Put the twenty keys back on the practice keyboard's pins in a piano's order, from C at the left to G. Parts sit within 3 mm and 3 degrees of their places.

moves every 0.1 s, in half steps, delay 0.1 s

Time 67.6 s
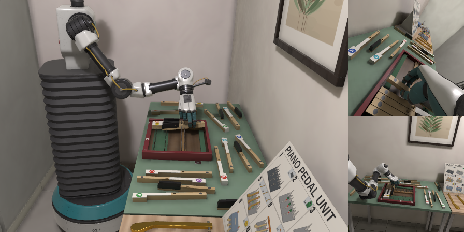C524 R519645559510599496498496400008t515536624i524559625m506559625r490543556l478542551e436615594

hold
hold
hold
Rt501511497i499495499m500494498
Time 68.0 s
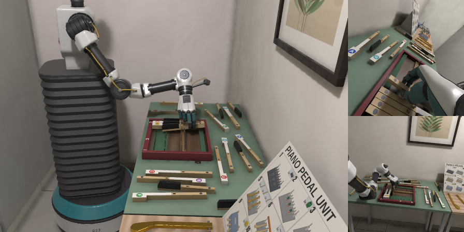C524 R519645559511599496498496400008t515536624i524559625m506559625r490543556l478542551e435615594

Rt500504499i500498500m500498499
Rt500499500i500501500m500501500
Rt500497500i500503500m500503500
Rt500497500i500504500m500503500
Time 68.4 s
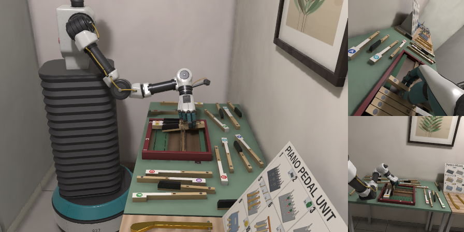C524 R519645559511599496498496400011t515534625i524560625m506560625r490543556l478542551e435615594

hold
Rt500498500i500500499r500499502l500499501
Ri499499500r500498506l501498505
Rr500499504l500499503
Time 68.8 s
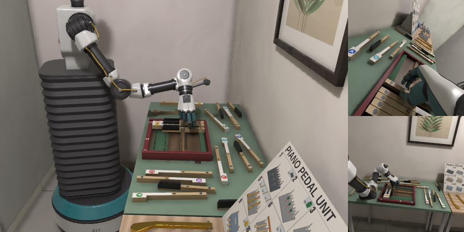C524 R519645559511599496498496400016t515532625i524562625m506562625r490543557l478541552e435615594

Rr501497504l501499505
R499494502r500498504l501499504
R499480502
R499466502500498500500t500498500i500502500m500502500r500500502l500500502
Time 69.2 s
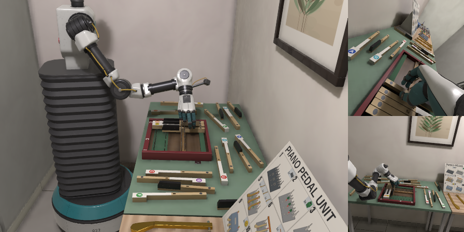C524 R519645559511599496498496400016t515531625i523562626m506562625r490540563l479539558e436615594

R502450508500492500500r500500502l500500501
R506448517500482502500
R517462535500464502500r500501502
R528482553499444504500r500501501
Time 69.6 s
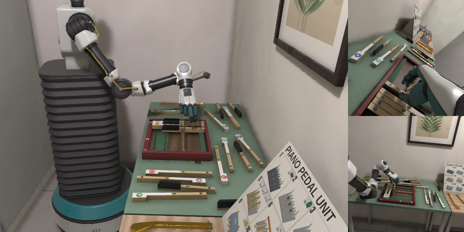C524 R520637561511599497506496400020t514529625i523564626m506564626r490540565l478539559e437614594

R536496569499426504500
R542496576499418504500
R543496580499414502500
R543496580497412503500
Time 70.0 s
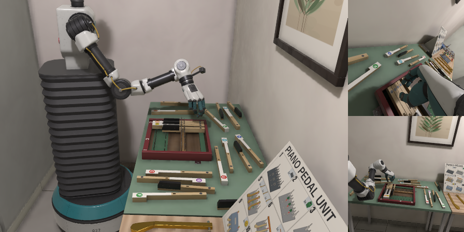C524 R528636573508600501552497414020t515529625i524564626m506564626r490540566l478539559e435616597

R543498582497412503500
R543496582496412501500
R543496582498414500500
R543496582496412501500
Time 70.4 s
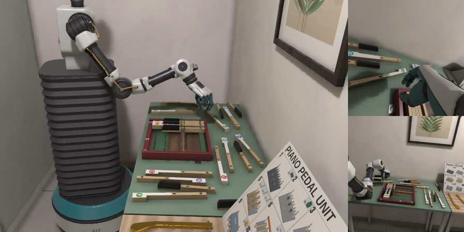C524 R536636589505600502590497457020t515529625i524564626m506564626r490540566l478539559e436616601

R543502580496414501500
R542512576496418499500t501502500i500499500m500499500
R535534565498430499500i500498500m500498500
R525550551498446499500
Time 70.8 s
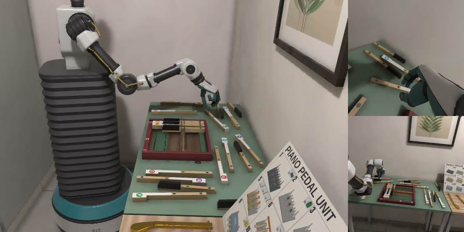C524 R545638603503600501599497511018t515530625i523563626m506564626r490540566l478539559e442612603

R512550532500466500500
R504534516
R499516504
R498504500500498500500
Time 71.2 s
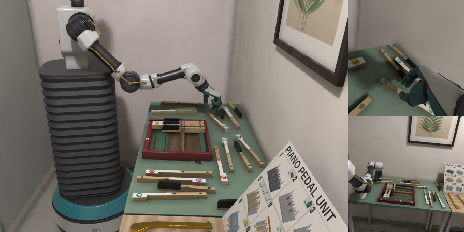C524 R548647609503600501595497531016t515531625i523562626m506562625r490540566l478539559e445609605

hold
hold
hold
R499504502t500498500i500502500m500502500
R499514502500500498500
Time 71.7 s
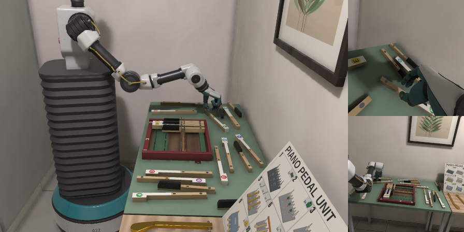C524 R548647609503600501595497532016t515531625i523562626m506562625r490540566l478539559e445609605

R499524504
R499530502
R499528502
R498522500
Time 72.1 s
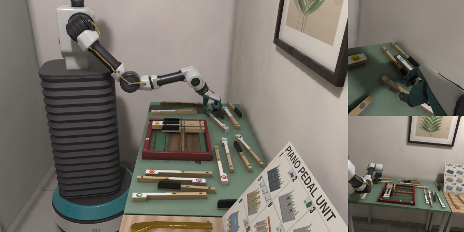C524 R548651609504600501595496532019t515530625i524564626m506564626r490540566l478539559e445610606

R498512500
R498506500
hold
hold
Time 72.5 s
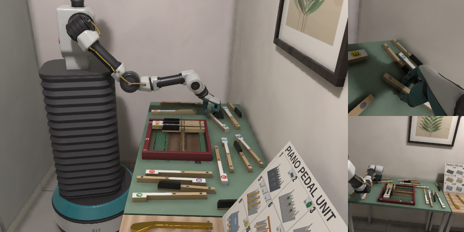C524 R548655609504600501595496532020t515530625i524564626m506564626r490540566l478539559e445610606

hold
Rt500506500i500494500m500494500
hold
Rt500506500i500494500m500494500
Ri500494500m500494500
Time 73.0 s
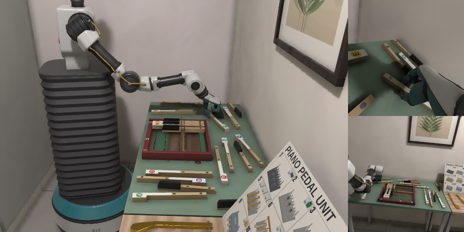C524 R548655609504600501595496532012t515533625i524560626m506560626r490540566l478539559e445610606

Rt500504499i500498499m500498499
Rt501510497i499496498m500497498r500500498l500500499
Rt501516494i499495497m499495496r500500497l501500497
Rt501516494i498493497m499493496r500500497
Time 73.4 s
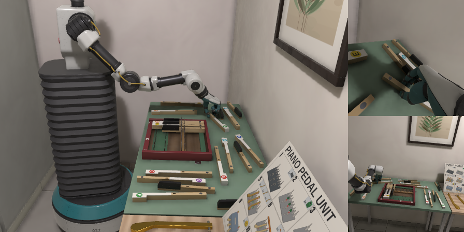C524 R548655609504600501595496532009t515534625i524558626m507558626r490540566l478539559e445610606

R497490503i498492497r500500497l501501497
R497480503m500493497r500500497
R496462501r500500497l500500498
R498438500r500500497l500500498
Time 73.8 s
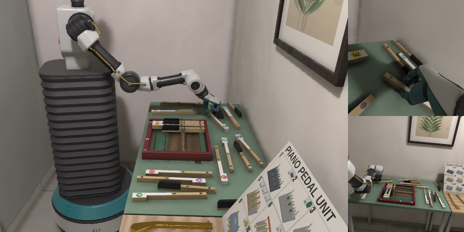C524 R548654609504600501595496532008t515536624i523558625m506558625r490540562l479540555e445610606

R498426500
R499428502r500501497l500501498
R497448503
R499470502
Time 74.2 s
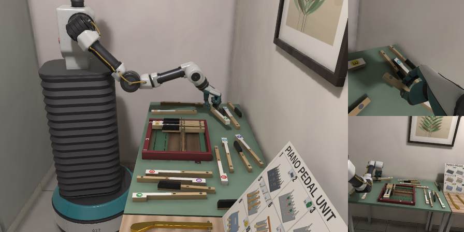C524 R548643609504600501595496532008t515536624i523558625m507558625r490540559l479540553e445609605

Rr500501499l500501499
R498496500
hold
R496494501r499501499l500500499
R493480498500506500500
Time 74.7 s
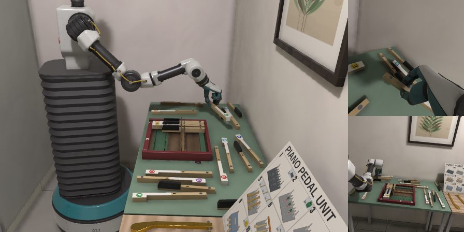C524 R548640609504600501595496532008t515536624i523558625m507558625r490542557l478542551e446608605

R489466490500514500500
R481460474500532498500
R468464456500552500500
R456476441502572500500
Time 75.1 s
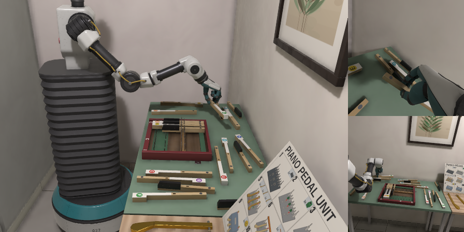C524 R546635607504600501597496523008t515536624i523558625m507558625r490542556l478542551e445610604

R450486430502584500500
R447496427502588500500
R446496425500590500500
R446498425500590500500
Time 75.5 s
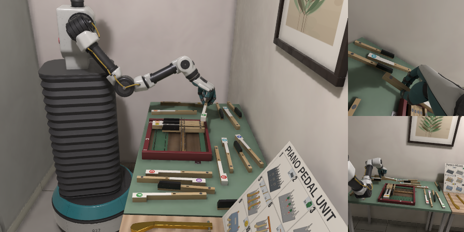C524 R538633594505600500596496472008t515536624i523558625m507558625r490542556l478542551e438615603

R446498425500590500500
R446498425500592500500
R446496425500592500500
R446496425500590500500
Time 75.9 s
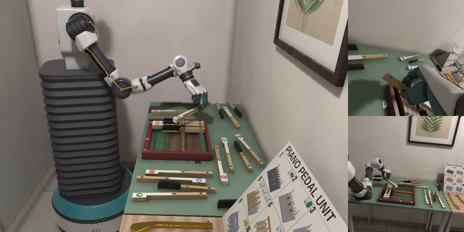C524 R528633580505600499564496423008t515536624i523558625m507558625r490542556l478542551e435617601

R449498428500586500500
R458510438500572500500
R467520452500556500500
R479528474500534500500
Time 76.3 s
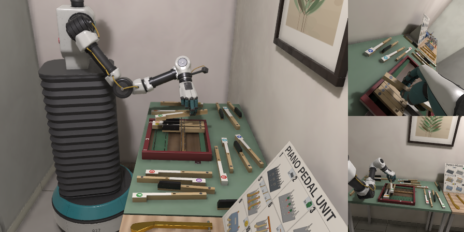C524 R519634566505600497513496401008t515536624i523558625m507558625r490542556l478542551e438614597

R489522490
R494514500
hold
hold
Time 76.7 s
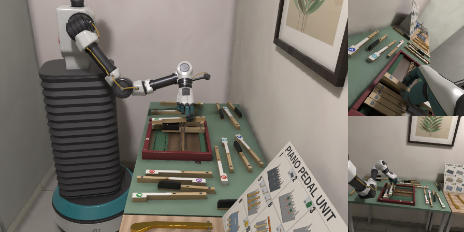C524 R516639562504600496498496400008t515536624i523558625m507558625r490542556l478542551e437614596

hold
hold
R499502502499502502500
R499508502497502503500
R499510502
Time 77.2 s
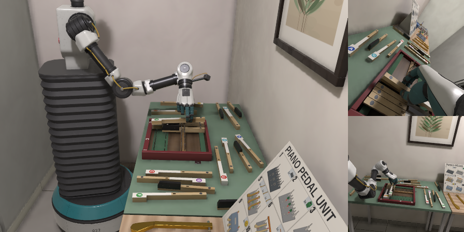C524 R516640562503600496498496400008t515536624i523558625m507558625r490542556l478542551e438614596

R498510500
R496508501500500498500t502514496r500501500
R496506501501500496500
R496506501500500492500
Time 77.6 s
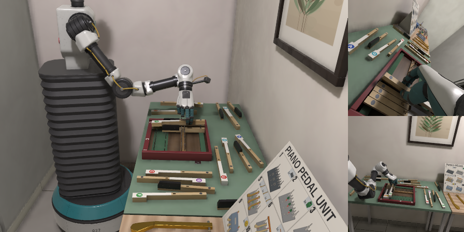C524 R516642562503600495498495400008t515536624i523558625m507558625r490543556l478542551e437615597

R496504501500500492500
R497504503
R497500503499500496500
R496502501499500496500
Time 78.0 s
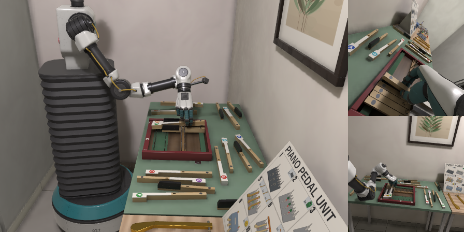C524 R516644562507600495497495400008t515536625i523558625m507558625r490543556l478542551e435616596

R496502501499502494500
R496500501
hold
hold
